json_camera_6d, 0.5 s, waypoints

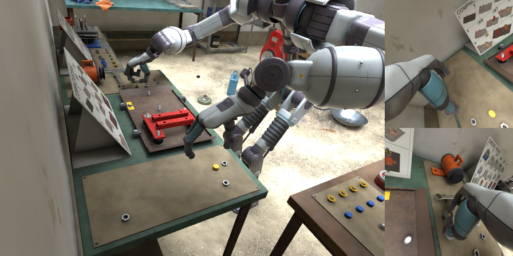R -294 -245 1299, -12 81 57, -97 -22 10, 11, tips 24 35 133, 26 78 136, 9 54 86. L 48 54 694, -12 81 57, 93 -12 36, 97, tips 22 0 153, 33 -117 155, 9 -116 155. Base. Camera 608, 12 -81 -57
{"right": {"position": [-0.294, -0.245, 1.299], "rotation": [-0.200, 0.541, -0.817, -0.972, -0.215, 0.095], "gripper": 0.011, "thumb": [0.024, 0.035, 0.133], "index": [0.026, 0.078, 0.136], "middle": [0.009, 0.054, 0.086]}, "left": {"position": [0.048, 0.054, 0.694], "rotation": [-0.361, -0.570, 0.738, 0.925, -0.121, 0.360], "gripper": 0.097, "thumb": [0.022, 0.000, 0.153], "index": [0.033, -0.117, 0.155], "middle": [0.009, -0.116, 0.155]}, "base": [0.000, 0.000, 0.000]}

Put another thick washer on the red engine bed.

{"right": {"position": [-0.280, -0.264, 1.256], "rotation": [-0.189, 0.545, -0.817, -0.974, -0.207, 0.088], "gripper": 0.009, "thumb": [0.024, 0.035, 0.132], "index": [0.026, 0.076, 0.135], "middle": [0.009, 0.054, 0.086]}, "left": {"position": [0.048, 0.054, 0.694], "rotation": [-0.361, -0.570, 0.738, 0.925, -0.121, 0.360], "gripper": 0.097, "thumb": [0.022, 0.001, 0.153], "index": [0.033, -0.116, 0.155], "middle": [0.009, -0.116, 0.155]}, "base": [0.000, 0.000, 0.000]}
